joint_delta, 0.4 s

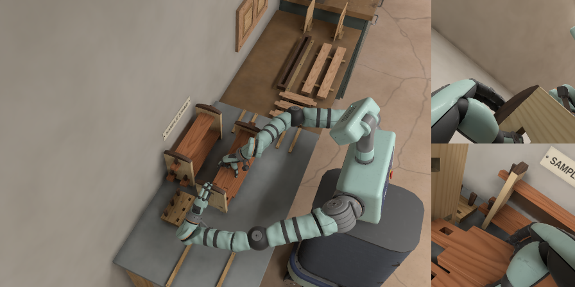R joints 99 13 -59 74 76 -99 114, 588 153 930, 0 25 -97, 100 -3 -1, 48, tips 13 -2 104, 13 80 105, 5 37 63. L joints 70 51 -49 31 -27 137 38, 595 303 1020, -7 -100 5, 0 -5 -100, 37, tips 11 -13 105, 16 -63 105, 3 -63 105. Torso joints 155. Base. Camera 209 999 2363, 27 -54 -80, -91 -42 -3

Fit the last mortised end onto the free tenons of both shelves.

R500500500500500500499482t502538497i503462496m500500497 L500500500500500500500485t503463487i500524492m501513496 B500500500
